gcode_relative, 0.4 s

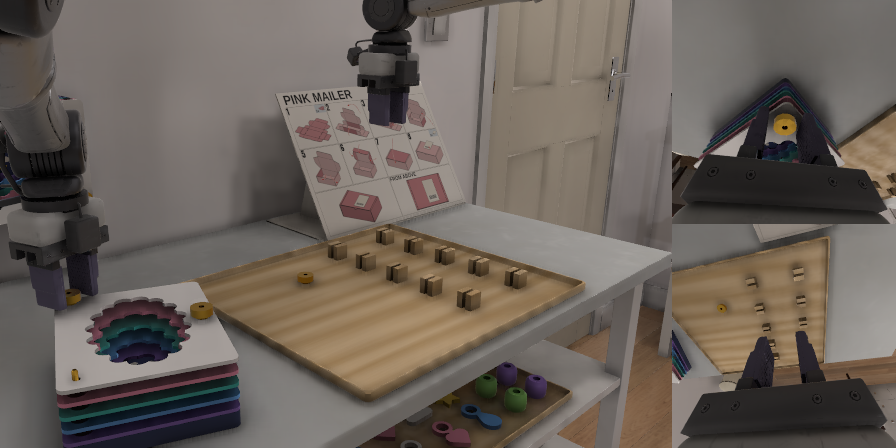R 67 -281 246, 0 0 -100, -21 -98 -1, 30. L 164 272 98, 0 0 -100, 15 -99 0, 36. Base. Camera -508 675 400, 55 -78 -29, -81 -58 0

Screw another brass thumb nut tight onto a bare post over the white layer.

T2 G91 G1 X-0.1 Y-0.4 Z-0.5 A0.0 B-0.1 C44.9 S36.2
